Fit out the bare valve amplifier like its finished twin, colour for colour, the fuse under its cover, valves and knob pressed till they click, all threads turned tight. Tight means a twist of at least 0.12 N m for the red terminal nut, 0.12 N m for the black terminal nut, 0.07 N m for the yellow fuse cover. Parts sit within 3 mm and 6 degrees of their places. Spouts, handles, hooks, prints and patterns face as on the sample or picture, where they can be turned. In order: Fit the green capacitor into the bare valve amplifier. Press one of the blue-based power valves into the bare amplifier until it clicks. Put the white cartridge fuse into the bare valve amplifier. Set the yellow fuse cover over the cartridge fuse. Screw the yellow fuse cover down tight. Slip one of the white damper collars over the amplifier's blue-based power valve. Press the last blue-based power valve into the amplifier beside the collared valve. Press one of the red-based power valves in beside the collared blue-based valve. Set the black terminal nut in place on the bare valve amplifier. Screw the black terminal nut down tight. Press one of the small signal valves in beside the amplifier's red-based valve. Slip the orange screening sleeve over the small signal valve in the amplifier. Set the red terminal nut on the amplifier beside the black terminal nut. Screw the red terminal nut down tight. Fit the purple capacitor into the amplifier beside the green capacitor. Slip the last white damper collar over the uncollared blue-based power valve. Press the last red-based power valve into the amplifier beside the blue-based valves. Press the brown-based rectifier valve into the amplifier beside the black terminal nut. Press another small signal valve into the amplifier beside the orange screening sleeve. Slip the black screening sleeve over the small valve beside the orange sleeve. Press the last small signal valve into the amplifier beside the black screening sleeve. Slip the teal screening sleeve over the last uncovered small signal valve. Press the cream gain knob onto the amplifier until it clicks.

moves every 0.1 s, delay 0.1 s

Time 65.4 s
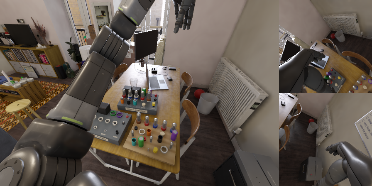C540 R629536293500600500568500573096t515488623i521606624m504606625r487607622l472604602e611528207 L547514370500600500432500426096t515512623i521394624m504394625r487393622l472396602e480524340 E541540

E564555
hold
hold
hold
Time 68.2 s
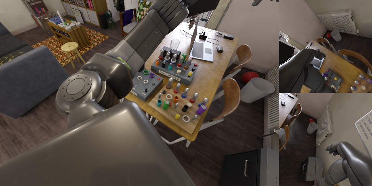C554 R641531254500600500586500551096t515488623i521606624m504606625r487607622l472604602e600523177 L590531352497600498411497454096t515512623i523394624m506394625r490460566l478461560e514536347 E558554

L500553501498503500500e495547507
L497556500498502500500e493551505
L493556500498501499500e490552503
L490559498498501500500e486554501
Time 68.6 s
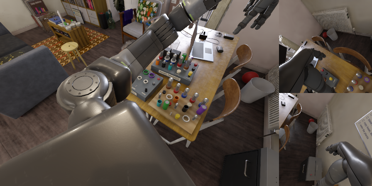C554 R641531254500600500586500551096t515488623i521606624m504606625r487607622l472604602e600523177 L591552353497600495410495457096t515512623i523394624m506394625r490460566l478461560e512555350 E558554

L486556498498501499500e482552499
L482556497498500499500e478551497
L479552497e475549495
L476551496499499499500e472546493
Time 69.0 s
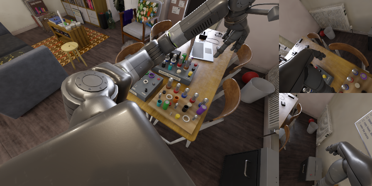C554 R641531254500600500586500551096t515488623i521606624m504606625r487607622l472604602e600523177 L586576352498600493409495458096t515512623i523394624m506394625r490460566l478461560e505577350 E558554

L473548495499498500500e470544491
L470544495500498499500e467540489
L469540495501498500500e465536488
L467537494501498500500e464532487
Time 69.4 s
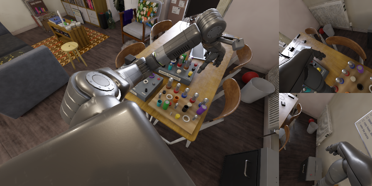C554 R641531254500600500586500551096t515488623i521606624m504606625r487607622l472604602e600523177 L576596351500600492410496456096t515512623i523394624m506394625r490460566l478461560e492595347 E558554

L468532494502497500500e465528487
L467528493502497500500e465524487
L469523493502498500500e467519487
L470520493502498500500e468516487
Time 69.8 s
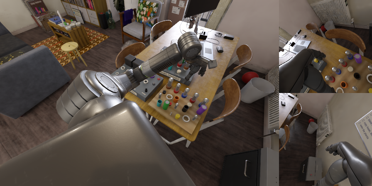C554 R641531254500600500586500551096t515488623i521606624m504606625r487607622l472604602e601523177 L563610349500600494412498452096t515512623i523394624m506394625r490460566l478461560e478607342 E558554

L472517493502498501500e471513488
L475513494502498501500e475510490
L478510494502499501500e477507491
L481508495502499500500e480505492
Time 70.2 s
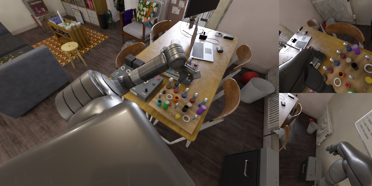C554 R642531255500600500586500551096t515488623i521606624m504606625r487607622l472604602e601523178 L552617347500600497413499450096t515512623i523394624m506394625r490460566l478461560e466612337 E558554

L485505496502499500500e484503494
L488504496e489503495
L492502497
hold
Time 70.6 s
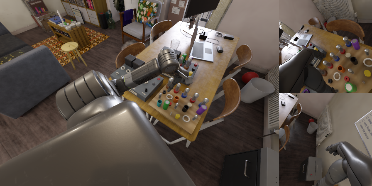C554 R642531255500600500586500551096t515488623i521606624m504606625r487607622l472604602e601523178 L546620346500600499414500449096t515512623i523394624m506394625r490460566l478461560e458614334 E558554

hold
hold
hold
L499499499501500500500
L499498499
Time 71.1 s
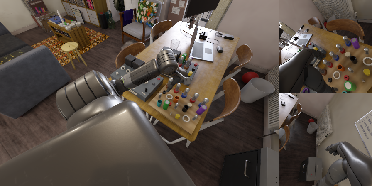C554 R642531255500600500586500551096t515488623i521606624m504606625r487607622l472604602e601523178 L545620345500600499414500449096t515512623i523394624m506394625r490460566l478461560e458614334 E558554

hold
L499498499
hold
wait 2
L498505498t500495501i500509501m500506500
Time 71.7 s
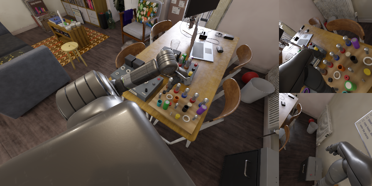C554 R642531255500600500586500551096t515488623i521606624m504606625r487607622l472604602e601523178 L545620345500600500414500449096t515512623i523394624m506394625r490460566l478461560e457614334 E558554

L497511497t500489501i500514501m500511500
L496515496t500489501i501513500m500512500
L496515496t500487500i501511500m500512500
L496515496t500488500i500512500m500512500
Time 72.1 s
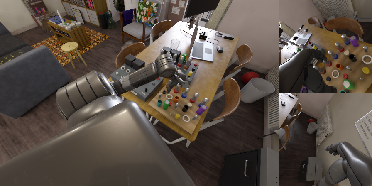C554 R642531255500600500586500551096t515488623i521606624m504606625r487607622l472604602e601523178 L543625344500600500414500449078t515501624i524410625m506406625r490460566l478461560e455615332 E558554

L496515496t500488500i500512500m500512500
L495515497t500489500i500505500m500511500
L495515497t500496500i500503500m500505500
L496515496t500497500m500504500
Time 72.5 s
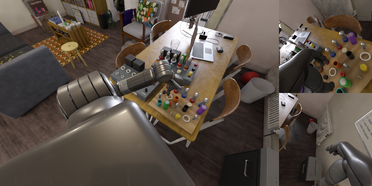C554 R642531255500600500586500551096t515488623i521606624m504606625r487607622l472604602e601523178 L542631343500600500414500449051t515486624i524421625m506421625r490460566l478461560e451617329 E558554

L496515496i500502500
L496515496t500490499i499506500m500506499r500500498l501500498
L496516497t500499500i500501500m500501500r499500500l501500500
L496515497t500501500i500499500m500499500
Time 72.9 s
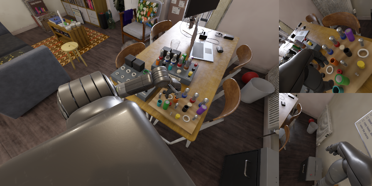C554 R642531255500600500586500551096t515488623i521606624m504606625r487607622l472604602e601523178 L541638342500600500414500449041t515481624i523425625m506425625r490460565l479461559e447618326 E558554

L496515497r500500501
L496515496t500501500
L496515496
L496514496
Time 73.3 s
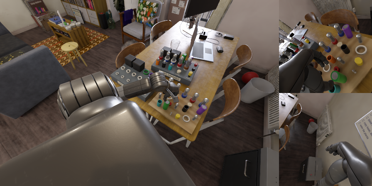C554 R642531255500600500586500551096t515488623i521606624m504606625r487607622l472604602e601523178 L539644341500600500414500449046t515484624i524423625m506423625r490460566l479461559e443619323 E558554

L497511497
L498507498
hold
hold
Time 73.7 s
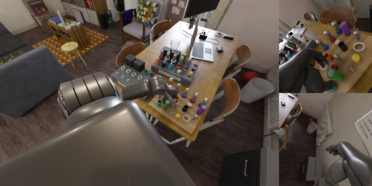C554 R642531255500600500586500551096t515488623i521606624m504606625r487607622l472604602e601523178 L538648340500600500414500449046t515484624i524423625m506423625r490460566l479461559e441619320 E558554

hold
L499505500499500500500
L499511500
L499515500
L500515500t500497500i500503500m500503500
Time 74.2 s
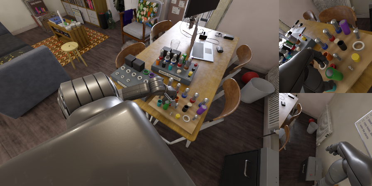C554 R642531255500600500586500551096t515488623i521606624m504606625r487607622l472604602e601523178 L538651340500600499414500449046t515484624i524423625m506423625r490460566l479461559e441619320 E558554

L500512500t500491500i500508500m500508500
L500508500t500494500i500506500m500506500
Lt501489498i500505499m500504499r500500499l500500499
Lt502476493i499512497m500511496r500500497l500500497
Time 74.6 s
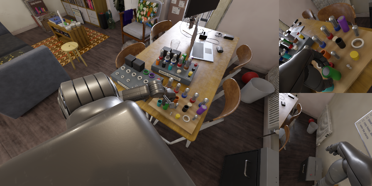C554 R642531255500600500586500551096t515488623i521606624m504606625r487607622l472604602e601523178 L538656340500600499414500449032t515477624i524429625m506430625r490460566l479461559e440620318 E558554

L499500499t504464485i498518494m500517493
Lt504464485i498520494m499518493r500500497l501500497
Lt504464484i497521493m499519492r500500497
L500497500r500500497l501499498
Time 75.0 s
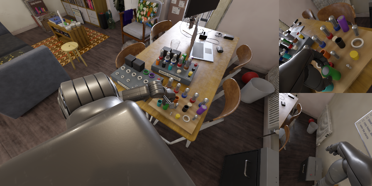C554 R642531255500600500586500551096t515488623i521606624m504606625r487607622l472604602e601523178 L538656340500600499414500449026t516472623i524431625m506431624r490460563l479461556e440620318 E558554

L500489500t504465485i497520494m500518493r500500497l500500498
L499478502t503466486i498519494m500517493r500500497l500500498
L497464507t503468487i498518495m500516494l500500498
L494455514t502471489i498516495m500514495r500499498l500499498
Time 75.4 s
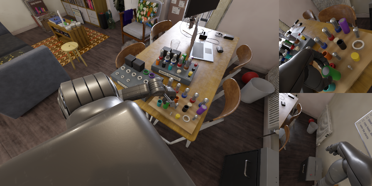C554 R642531255500600500586500551096t515488623i521606624m504606625r487607622l472604602e601523178 L538651340500600499414500449026t516473624i524431625m506432624r490460559l479460553e440620319 E558554

L490456525t502473490i498515496m499513495
L486462535t502475491i498514496r500499498l500499499
L482473544t502476492m500512496r499499499l500499499
L479484548t502477492i498513496
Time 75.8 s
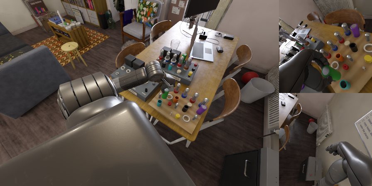C554 R642531255500600500586500551096t515488623i521606624m504606625r487607622l472604602e601523178 L534634352500600499414500449026t516473624i524431625m505431625r490459557l478459551e440613329 E558554

L478494550r500499499
L478499551r500498499
L478501551t502473491i498515496m499513495e493488508
L478502552501500501500t502472490m499514495e496489508
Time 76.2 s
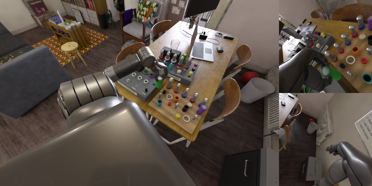C554 R642530255500600500586500551096t515488623i521606624m504606625r487607622l472604602e601523178 L526633372500600499414500449027t516473624i524431625m507431625r490457556l478458551e434605334 E558554

L478502551
L478502551t503472490
L478503550t503473490
L479503550
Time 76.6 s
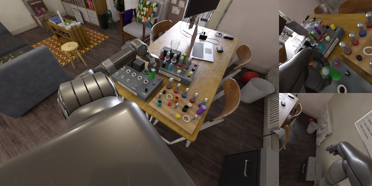C554 R642531255500600500586500551096t515488623i521606624m504606625r487607622l472604602e601523177 L517634394499600499414499449026t515473624i524431625m506431625r490457556l478458551e434601338 E558554

L482504544
L484506537
L488508526
L493507516t503474491m500513495
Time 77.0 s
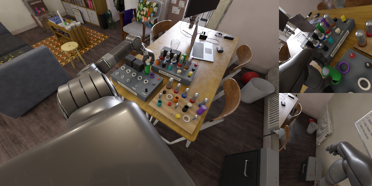C554 R642531255500600500586500551096t515488623i521606624m504606625r487607622l472604602e601523177 L510637411499600499414499449026t515473624i524431625m506431625r490457556l478458551e437597343 E558554

L497506506
L499503501
hold
hold
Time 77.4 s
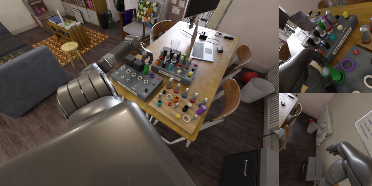C554 R642531254500600500586500551096t515488623i521606624m504606625r487607622l472604602e601523177 L509640415499600499414499449027t516473624i524431625m506431625r490457556l478458551e439597344 E558554

hold
hold
hold
L500498498
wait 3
L499500499500500499500
L498502499499500498500t503470488i497517495m499515494
L498504498t504464485i497520494m499518493
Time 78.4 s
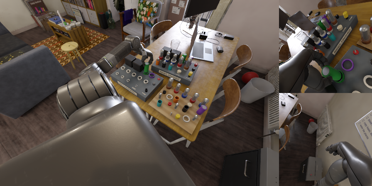C554 R642531254500600500586500551096t515488623i521606624m504606625r487607622l472604602e601523177 L509640414500600500414500449027t516473624i524431625m506431625r490457556l478458551e439597344 E558554

L499505498t504463484i497520493
L500505499t504461483i497522493m500520492
L500505499
L499506498
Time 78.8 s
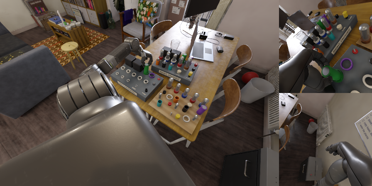C554 R642531254500600500586500551096t515488623i521606624m504606625r487607622l472604602e601523177 L509642414501600499414500449026t516473624i524432625m506432625r490457556l478458551e440598343 E558554

L498509498
L498511498
L498512497
L498513497
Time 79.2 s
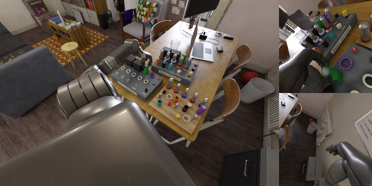C554 R642531255500600500586500551096t515488623i521606624m504606625r487607622l472604602e601523178 L509644415502600499414501449026t516473624i524432625m507432625r490457556l478458551e440599343 E558554

L497516497
L497516497
hold
hold
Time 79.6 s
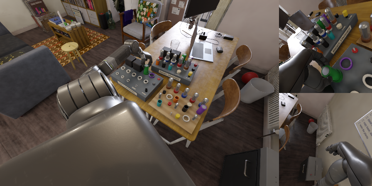C554 R642531255500600500586500551096t515488623i521606624m504606625r487607622l472604602e601523179 L509645416502600500414502449026t516473624i524432625m507432625r490457556l478458551e440599344 E558554

L499509498499500501500t503469488i498516495m499515494
L500502499500500500500t501489498i499506499m500505499
L500500499t500501500i500499500m500499500
L500500499t500501500
L500499498t500501500i500498500m500498500
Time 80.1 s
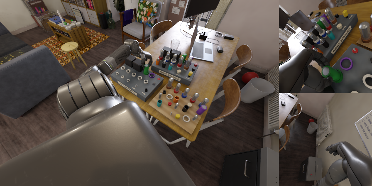C554 R642531255500600500586500551096t515488623i521606624m504606625r487607622l472604602e601523177 L509644414502600500414502449029t516475624i525430625m507431625r490457556l478458551e439599342 E558554

L500497498t500501500i500498500m500498500
L500488498t500506500i499495500m500495500r500501501l500501501
L503480497t500505500i499496500m500495500r500501502
L516480488t500505500i499496500m500496500r500502506l501502505
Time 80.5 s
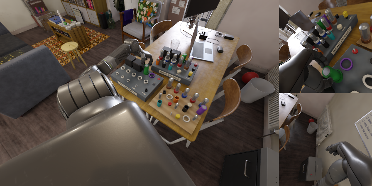C554 R642531255500600500586500551096t515488623i521606624m504606625r487607622l472604602e601523177 L509642414502600500414502449037t515479624i524426625m507427625r490457556l478459551e439599342 E558554

L530487477i500499500m500499500r500501504l500500504
L540495470l500501503
L543500468500500501500r500500502l500500502
L544503467
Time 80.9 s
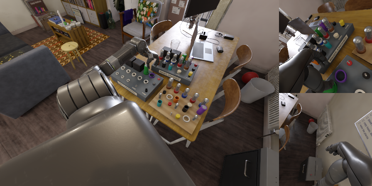C554 R642531254500600500586500551096t515488623i521606624m504606625r487607622l472604602e601523177 L521638405502600500414502449042t515482624i524424625m507424625r490459561l478460556e441599343 E558554

L545504467r500500502l501500502
L544505468r500500502
L544505467r500500502l500500502
L545504467500500500500r500500502l500500502
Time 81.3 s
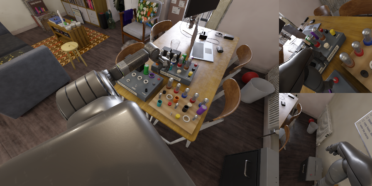C554 R642531255500600500586500551096t515488623i521606624m504606625r487607622l472604602e601523177 L538640392501600500414501449042t515482624i524424625m507424625r490459564l479461558e449605342 E558554

L545504467
L544504467r500501501
L543505467r500501501
L543505468500500500500
